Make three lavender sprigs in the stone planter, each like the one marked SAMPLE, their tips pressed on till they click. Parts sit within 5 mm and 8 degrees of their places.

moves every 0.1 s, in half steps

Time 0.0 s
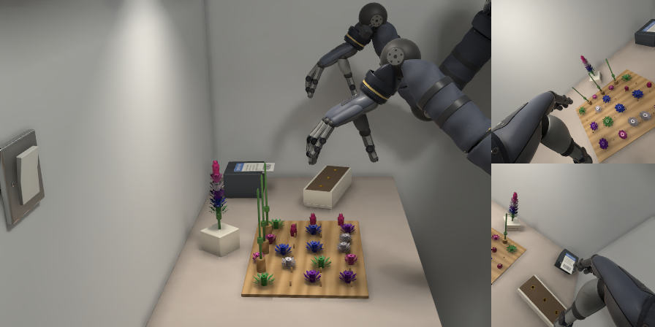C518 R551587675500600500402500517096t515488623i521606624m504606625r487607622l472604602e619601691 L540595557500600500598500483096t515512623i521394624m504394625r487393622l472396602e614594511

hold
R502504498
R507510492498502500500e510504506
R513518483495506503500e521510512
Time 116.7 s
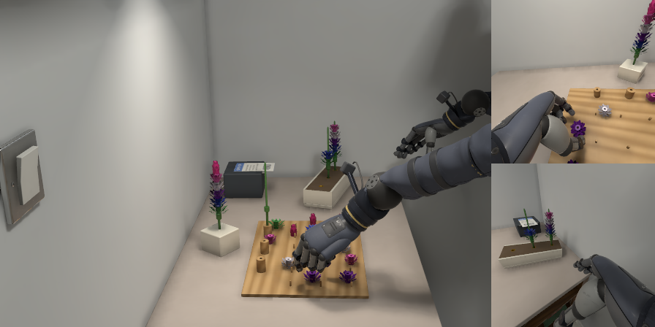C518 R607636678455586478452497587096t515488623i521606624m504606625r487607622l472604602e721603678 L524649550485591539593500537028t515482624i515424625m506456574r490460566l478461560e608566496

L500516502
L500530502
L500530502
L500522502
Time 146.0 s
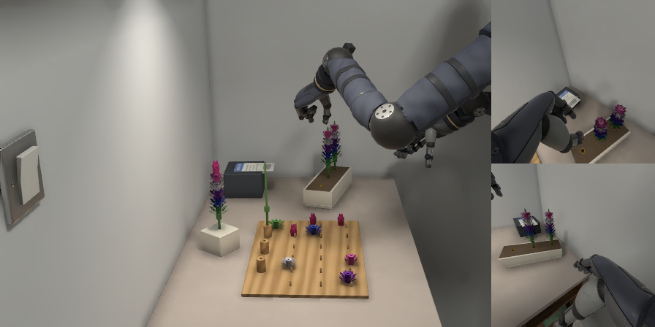C518 R607636679455586478452497587096t515488623i521606624m504606625r487607622l472604602e721603679 L540603668523591536584500446015t515474624i515433626m506457574r490460566l479461560e566581561

L445470410500496500500t500497500i500504499
L446472412500494500500t500494499i500508498m500500498r500499498l500500498
L446474412t499500500i499499500m500500501r500500501l500501500
L445476410500496498500m500500501r500500501l500500501
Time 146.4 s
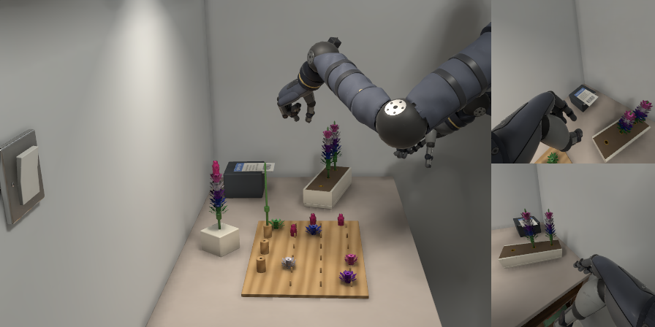C518 R607636679455586478452497587096t515488623i521606624m504606625r487607622l472604602e721603679 L526596646521591537586501449010t515471624i515436625m506457574r490460566l479461559e566576545

L443480408500494498500l500500501
L443482408500494500500i500499500e509468441
L443484410
L443486408498496500500
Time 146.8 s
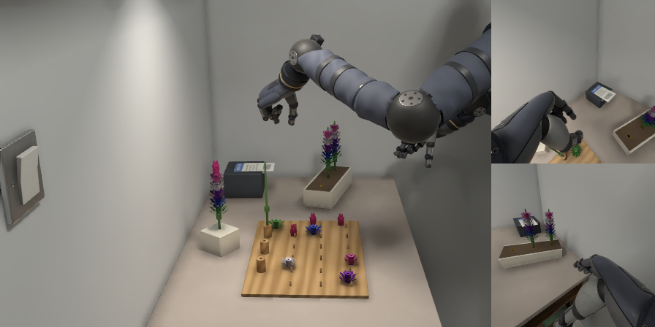C518 R607636678455586478452497587096t515488623i521606624m504606625r487607622l472604602e721603679 L513592626520591537588500452013t515473624i515434625m506457574r490460566l478461560e568570532

L445498408500494500500
L446512412500494500500
L452542423500496500500
L462568439500496500500
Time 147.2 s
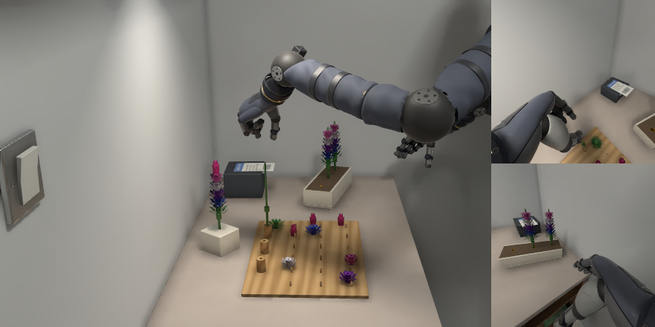C518 R607636678455586478452497587096t515488623i521606624m504606625r487607622l472604602e721603679 L502598608519591538589500455013t515473624i515434625m506457574r490460566l478461560e572568524

L477592460
L488604482
L497608495
L500608498
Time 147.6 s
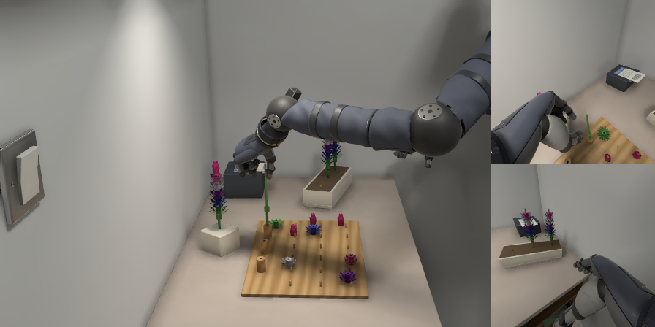C518 R607636678455586478452497587096t515488623i521606624m504606625r487607622l472604602e721603678 L499620604519590538590500456013t515473624i515434625m506457574r490460566l478461560e575574525

L502602500
L500590500e506528519
L500564500
L500538502
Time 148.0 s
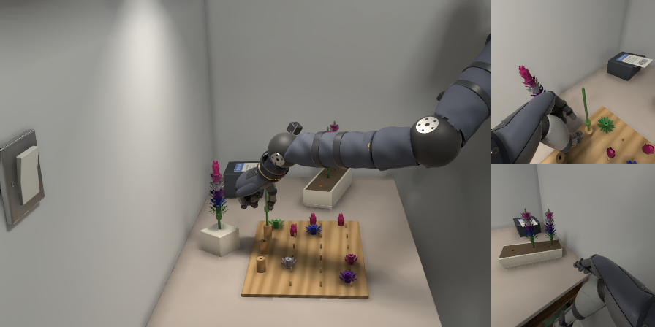C518 R607636678455586478452497587096t515488623i521606624m504606625r487607622l472604602e721603678 L499637604519590538590500456013t515473624i515434625m506457574r490460566l478461560e577581529

L500516500
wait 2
L500500500
hold
L504502507
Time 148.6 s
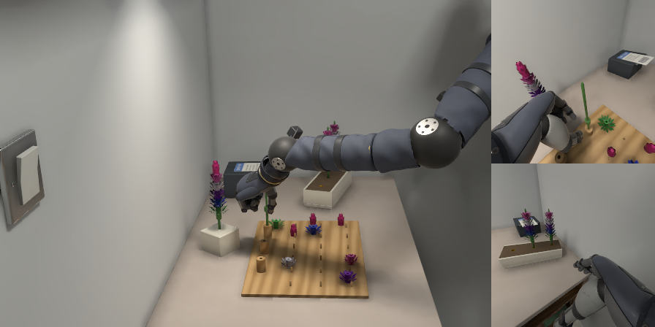C518 R607636678455586478452497587096t515488623i521606624m504606625r487607622l472604602e721603678 L499639603518591538590500456013t515473624i515434625m506457574r490460566l478461560e577582530

L508508519
L511512524
L511508520
L508504517
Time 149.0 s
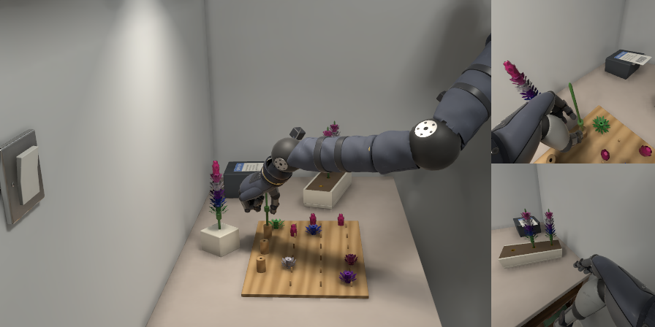C518 R607636679455586478452497587096t515488623i521606624m504606625r487607622l472604602e721603678 L501640608518591538590500456013t515473624i515434625m506457574r490460566l478461560e577583532

L507502513
L504500507
hold
hold
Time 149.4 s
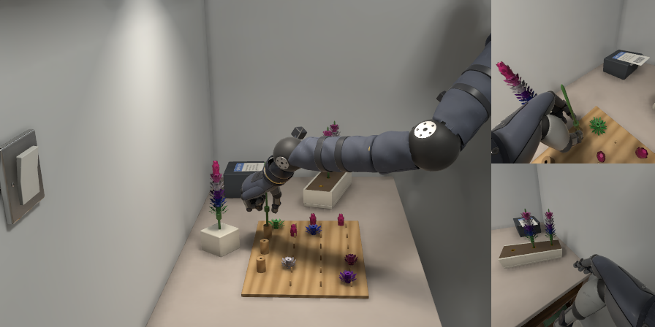C518 R607636678455586478452497587096t515488623i521606624m504606625r487607622l472604602e721603678 L502641609518591538590500456013t515473624i515434625m506457574r490460566l478461560e577584532

L500500500t500495500i500504500
hold
Lt500495500i500505500
Lt500496500i500505500
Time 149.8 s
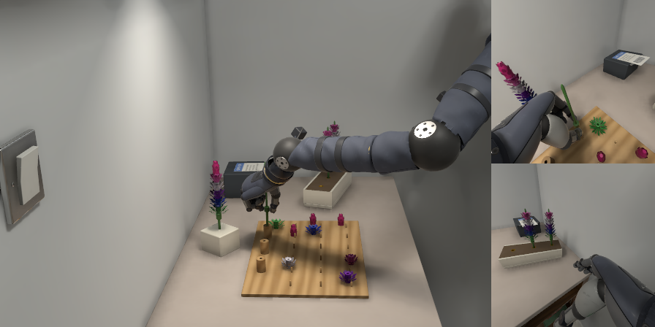C518 R607636678455586478452497587096t515488623i521606624m504606625r487607622l472604602e721603678 L502641609518591538590500456005t515468624i515439625m506457574r490460566l478461560e577584532

Lt500496500i500505500
Lt500496500i501505500
Lt500498499i500503499
Lt501492497i502508497m500500498r500500498l501500498
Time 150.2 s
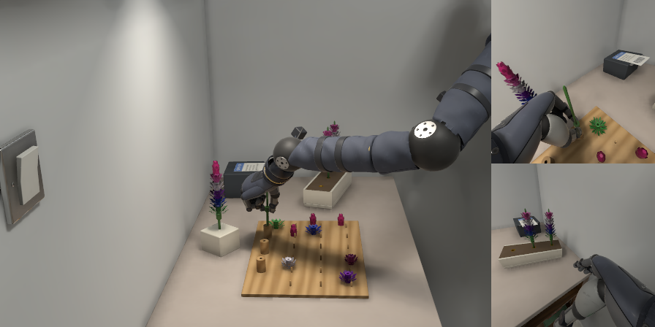C518 R607636678455586478452497587096t515488623i521606624m504606625r487607622l472604602e721603678 L502641609518591538590500456002t515467624i516442626m506457574r490460566l478461560e577584532

Lt501487495i502513495m500500497r500500497
Lt501486495i502513495m500500497r500500497l501500497
Li502513495m500500497r500500497
Lt502487496m500500497r500500497l501500497
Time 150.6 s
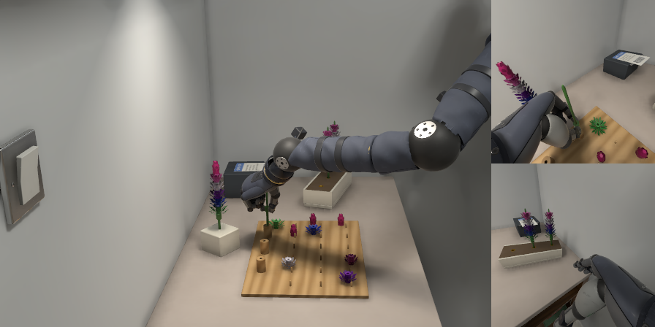C518 R607636678455586478452497587096t515488623i521606624m504606625r487607622l472604602e721603678 L502641609518591538590500456001t515465624i516443625m506456570r490460562l479461556e577584532

Lm500500497r500500497
Lm500500497r500500497l500500498
Lm500500497r500499497l500500498
L500486500
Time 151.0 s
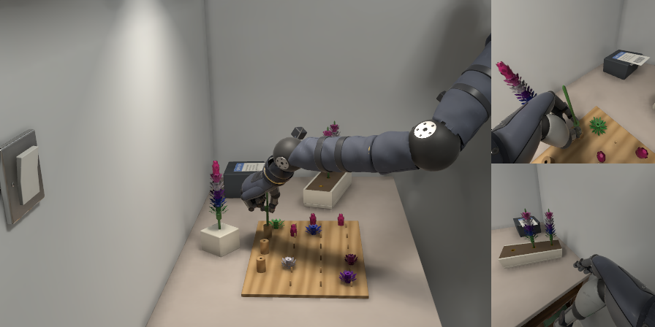C518 R607636678455586478452497587096t515488623i521606624m504606625r487607622l472604602e721603678 L502641609519591538590500456001t515465624i516443625m506456567r490460559l479461553e577584532

L500462500m500500497r500499498l500499498
L506438509
L521426528
L536436551m500499498r500499499l500499499
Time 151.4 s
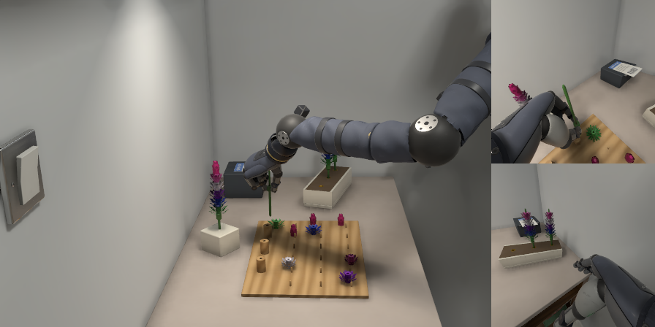C518 R607636678455586478452497587096t515488623i521606624m504606625r487607622l472604602e721603678 L505627614518591538590500456001t515465624i516443625m507456564r490459557l478460552e576580529

L551462573
L560480585
L563486589r499499499l500499499
L563490589
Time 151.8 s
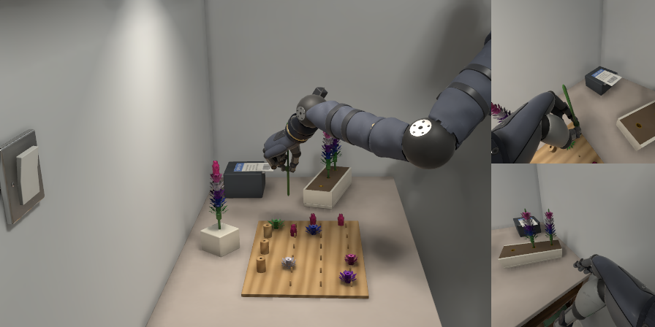C518 R607636678455586478452497587096t515488623i521606624m504606625r487607622l472604602e721603678 L518622632518591538590500456001t515465624i516443625m507455563r490458556l478459551e576583534

L563494589
L563496589e498524554
L563500589e498522558
L560504585500502500500
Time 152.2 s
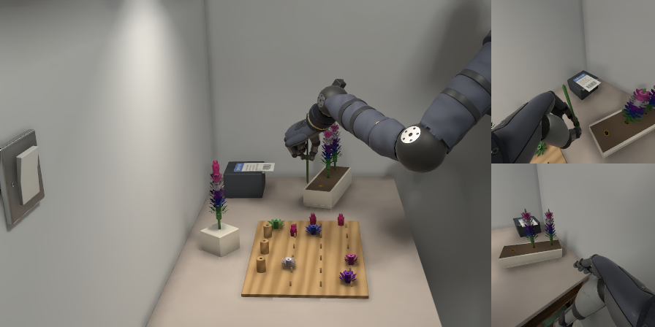C518 R607636678455586478452497587096t515488623i521606624m504606625r487607622l472604602e721603678 L532622651518591538590500456001t515465624i516443625m507455563r490458556l478458550e576589546

L556508578
L541514556
L523522530
L508520510
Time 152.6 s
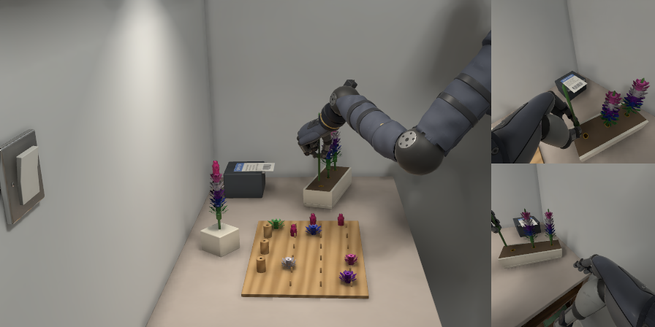C518 R607636679455586478452497587096t515488623i521606624m504606625r487607622l472604602e721603678 L539625661519591538590500456001t515465624i516443625m507455563r490458556l478458550e578594556

L502510502
hold
hold
hold
L501502506
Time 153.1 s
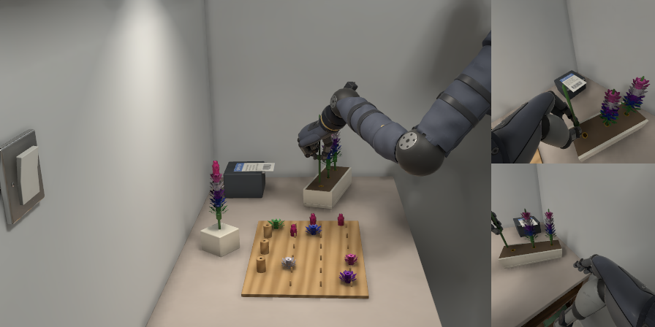C518 R607636679455586478452497587096t515488623i521606624m504606625r487607622l472604602e721603678 L540626662519591538590500456001t515465624i516443625m507455563r490458556l478458550e578594556

L504504509
L505508511500500502500
L505512511
L504514507
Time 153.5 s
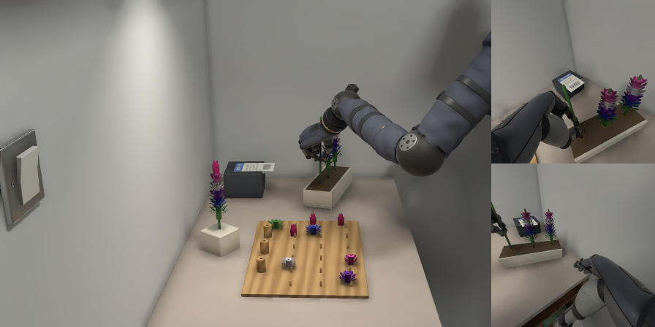C518 R607636679455586478452497587096t515488623i521606624m504606625r487607622l472604602e721603678 L541629664518591538590501456001t515465624i516443625m507455563r490458556l478458550e579595558

L502512502
L500512498
L500510498
L500506500
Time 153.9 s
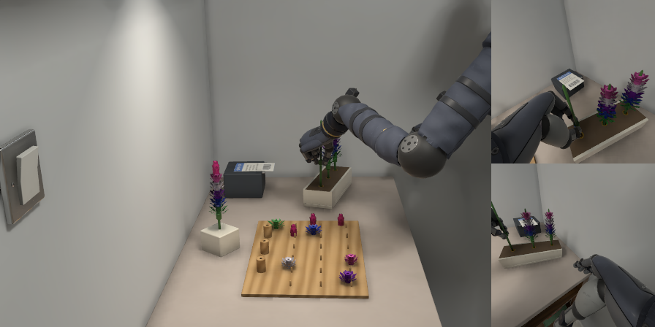C518 R607636678455586478452497587096t515488623i521606624m504606625r487607622l472604602e721603678 L541631664518591538590501456001t515465624i516443625m507455563r490458556l478458550e580596558

hold
Lt503486496r500499500
hold
L500502500
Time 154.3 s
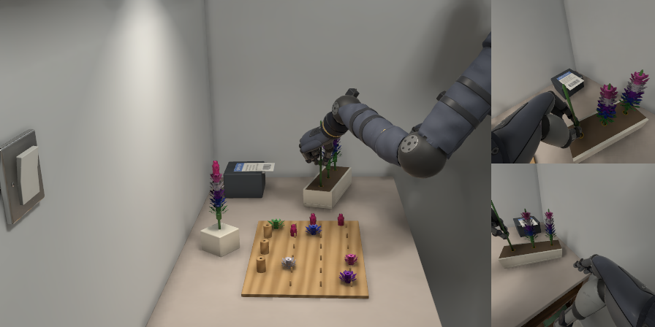C518 R607636678455586478452497587096t515488623i521606624m504606625r487607622l472604602e721603678 L541631664518591538590501456001t516465624i516443625m507455563r490457556l478458550e580596558

L500508500
L500518500
L500526500
L500528500
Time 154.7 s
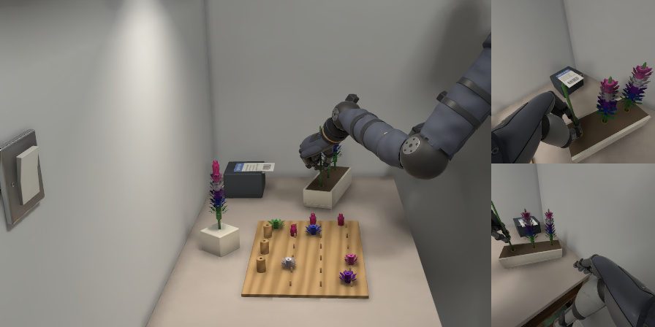C518 R607636678455586478452497587096t515488623i521606624m504606625r487607622l472604602e721603678 L541636664518591538590501456001t516465624i516443625m507455563r490457556l478458550e581597559

L500526500
L500520500
L500514500
L502508500t501490497i502510497
